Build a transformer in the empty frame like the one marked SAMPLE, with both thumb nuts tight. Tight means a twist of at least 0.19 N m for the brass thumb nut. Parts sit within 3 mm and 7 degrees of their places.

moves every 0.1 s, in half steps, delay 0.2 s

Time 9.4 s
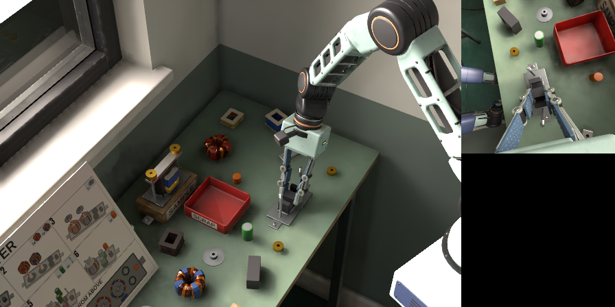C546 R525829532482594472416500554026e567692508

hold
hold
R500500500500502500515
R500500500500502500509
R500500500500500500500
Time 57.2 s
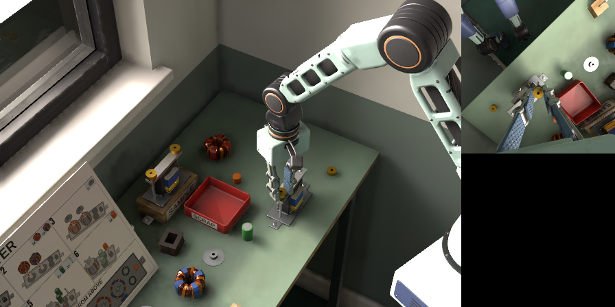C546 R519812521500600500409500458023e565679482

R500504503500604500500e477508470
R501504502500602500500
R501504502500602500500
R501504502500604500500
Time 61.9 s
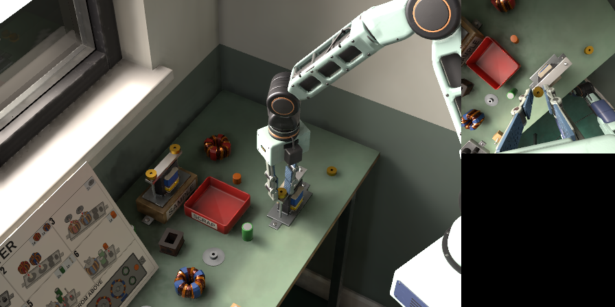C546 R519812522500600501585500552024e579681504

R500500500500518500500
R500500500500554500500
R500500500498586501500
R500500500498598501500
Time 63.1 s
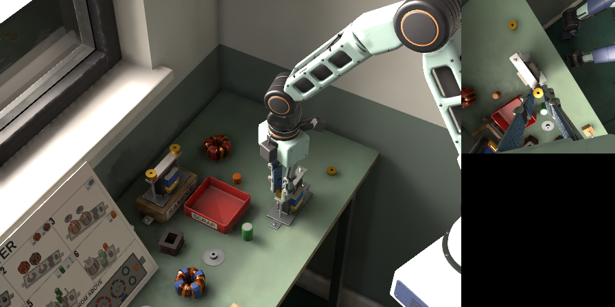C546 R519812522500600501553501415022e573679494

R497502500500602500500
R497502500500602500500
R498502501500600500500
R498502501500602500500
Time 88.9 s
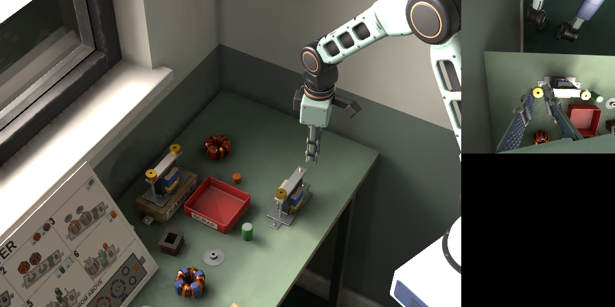C546 R537808546499600501480500402023e579678497

R478494484498442501500
R482500486498446501500
R487506490500456500500e494504502
R492510493500468500500
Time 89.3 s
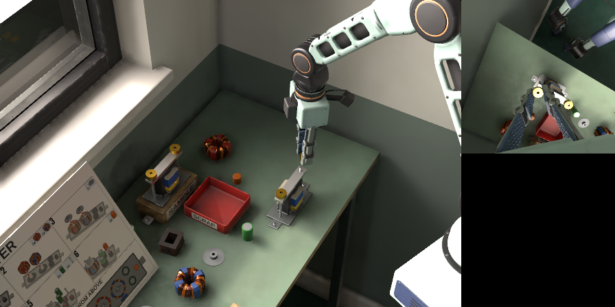C546 R532806542499600500526500403023e580677497

R495514497500480500500
R500514500
R500510500
R500504500500500500500
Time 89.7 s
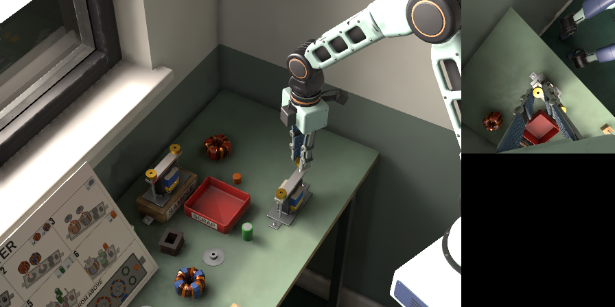C546 R531808541499600500546500411023e579678498

R500500500
hold
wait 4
R500504500
R500506500
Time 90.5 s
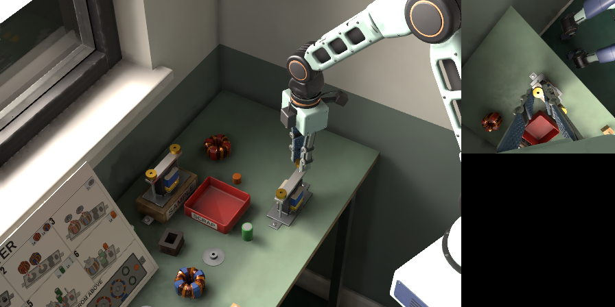C546 R531809541499600500546500411023e579679499

R500508500
R500506500501500502500
R500506500
R500506500
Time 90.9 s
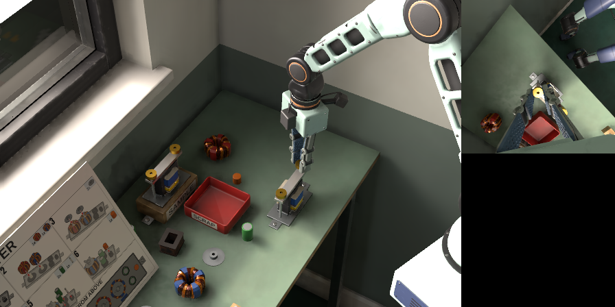C546 R531810541499600500546500411023e578679500

R500510500
R500510500
hold
hold
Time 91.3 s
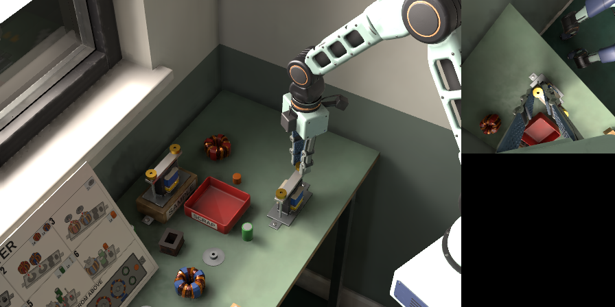C546 R531812541499600500546501411023e578679500

R499502498500544500500
R499502498500588500500
R499502498499602498500
R500504500499604498500
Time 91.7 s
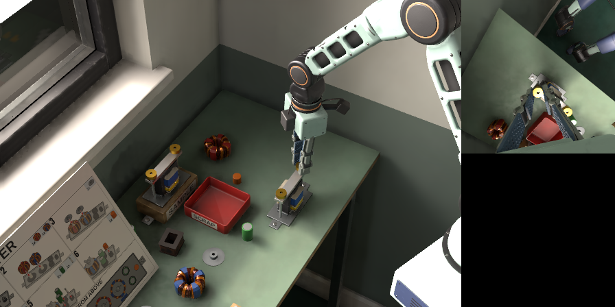C546 R531812541499600501524501403023e577679499

R500504500500604500500
R500504500498602501500
R500504500497604500500
R500504500499606498500
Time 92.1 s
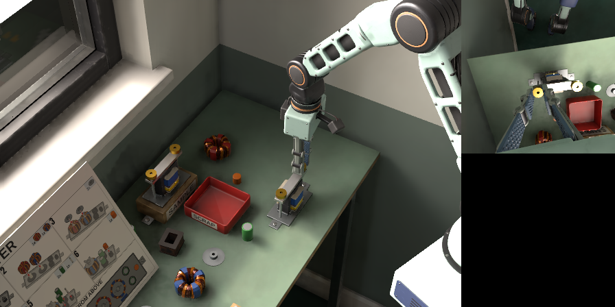C546 R531812541499600501449500414023e572679495

R500504500500606500500
R500504500500606500500
R500504500499606498500
R500504500499604498500
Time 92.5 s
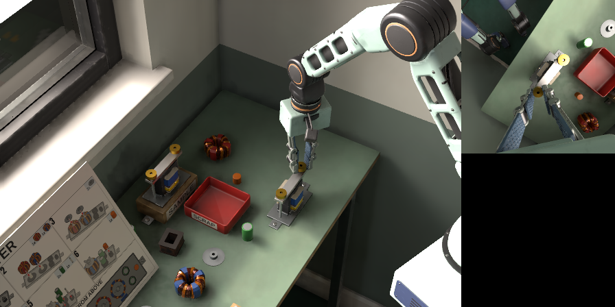C546 R531812541499600501406499467023e568680491

R500504500500604500500
R500504500500604500500e469512473
R500504500499606498500
R500504500499606498500
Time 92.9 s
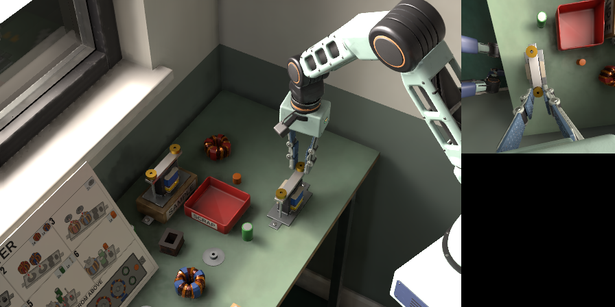C546 R531812541499600501410499544023e563681486

R500504500500606500500
R500504500500608500500
R500504500499606498500
R500504500499596498500
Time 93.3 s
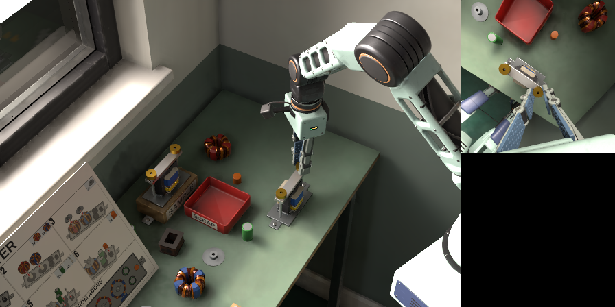C546 R531812541499600500479500598023e557684480

R500504500499562498500
hold
R500504500500504500500
hold
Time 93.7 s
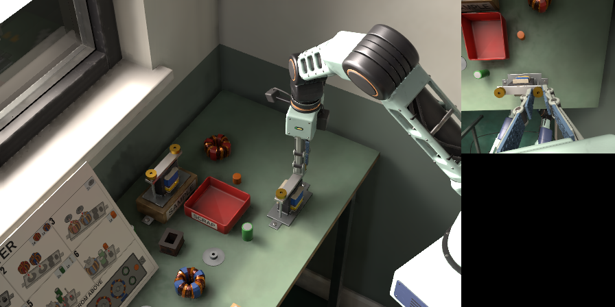C546 R531812541499600500533500594023e552687476

hold
R500500500
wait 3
R500502500500486500514
R500504500500468500508
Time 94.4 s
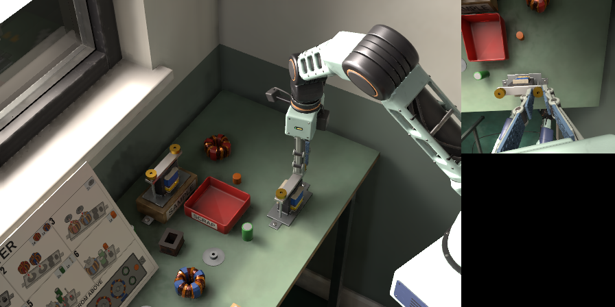C546 R531812541499600500535500594022e552687476

R500504500500436500500
R500504500502408499500
R500504500500394500500
R500504500500392500500
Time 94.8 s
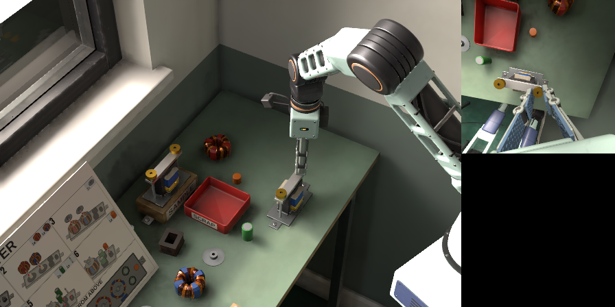C546 R531812541499600500500500600023e554686478

R500500500500394500500
R500498500500394500500
R500498500501392502500
R500500500501394502500
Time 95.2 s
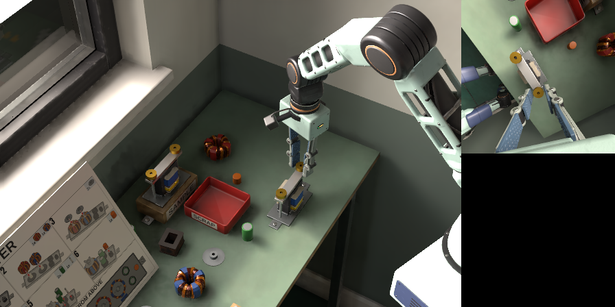C546 R531813541500600500427500568031e559683483

R500500500500396500500
R500500500500394500500
R498498501500394500500
R500498500500396500500
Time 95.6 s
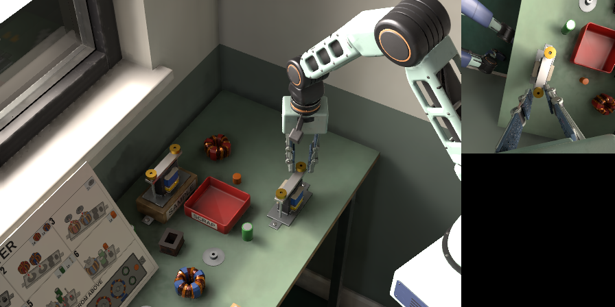C546 R531813541499600501400500493031e565681488

R500500500500392500500
R500500500500394500500
R500500500500392500500
R500500500500392500500e516500518
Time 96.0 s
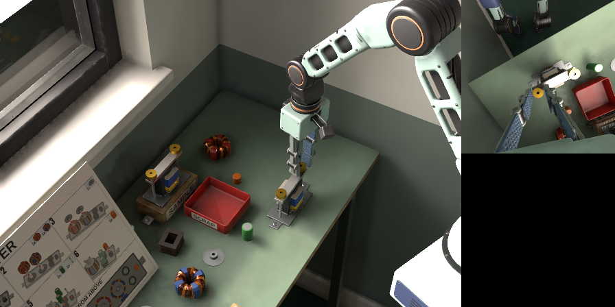C546 R531813541499600501436500423031e571680493

R500500500500394500500
R499500498500394500500
R500500500500394500500
R500500500501394502500
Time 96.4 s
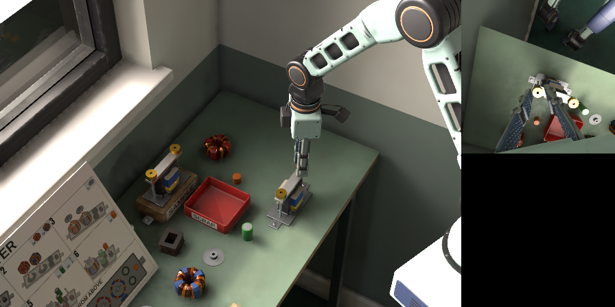C546 R531812541499600500513501401031e575680498

R500500500501394502500
R500500500500394500500
R500500500500394500500
R500500500500394500500
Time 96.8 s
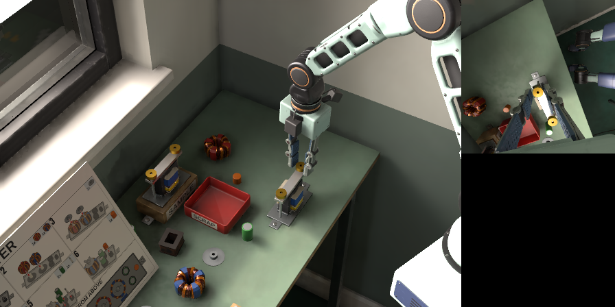C546 R531812541499600501575501433031e580680503

R500500500500392500500
R498500501500398500482
R500500500501432502500
R500500500501466502500
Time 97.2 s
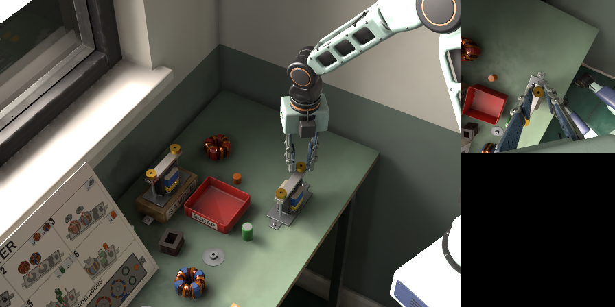C546 R531812541499600500598501518031e585682508

R499500498500494500500
R499498498500518500500
R499500498498554501500
R499500498498586501500
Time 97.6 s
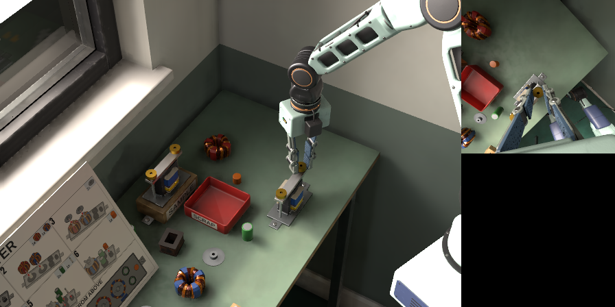C546 R531813541500600500592500538024e587682510

R497500500500602500500
R498500501499602498500
R498500501497602500500
R500500500500600500500
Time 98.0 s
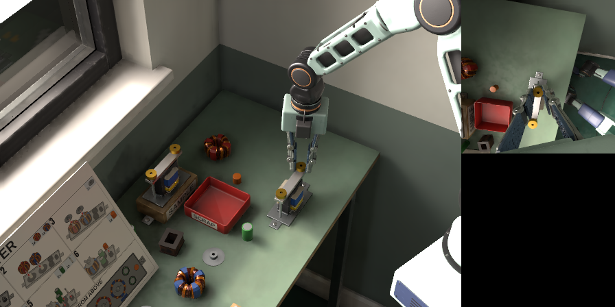C546 R531813541499600500599501485023e584681507

R500500500502600499500e472494471
R500500500499600498500
R500500500499602498500
R500500500499600498500
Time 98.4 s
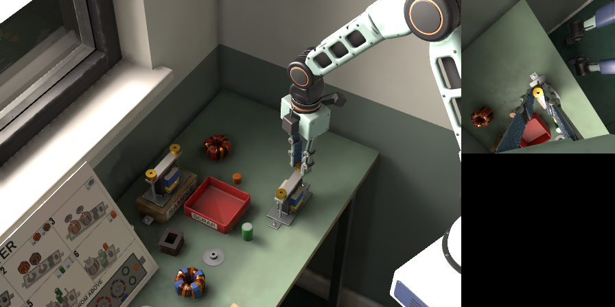C546 R531813541499600500552501414022e579680502

R500500500500602500500
R500500500500602500500
R500500500497602500500
R500500500497600500500
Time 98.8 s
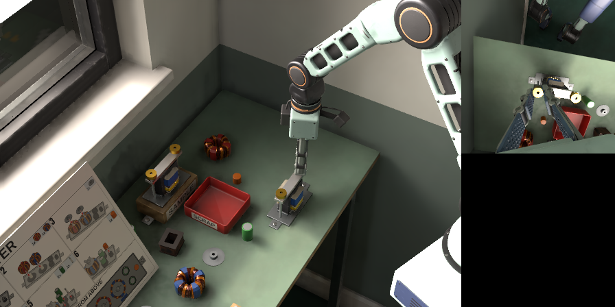C546 R531813541499600501487501401022e574679497

R500500500500600500500
R500502500500600500500
R500502500500602500500
R500502500500600500500
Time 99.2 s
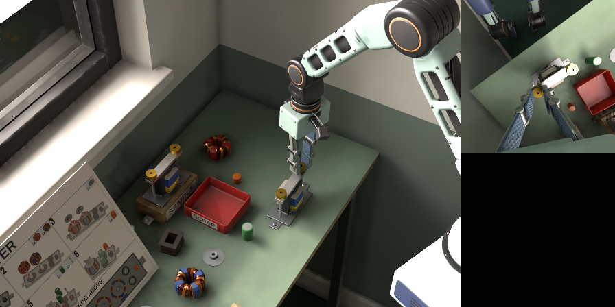C546 R531812541499600501421500438022e570680493

R500502500500600500500
R500502500500602500500
R500502500498602501500e472510474
R500502500498600501500
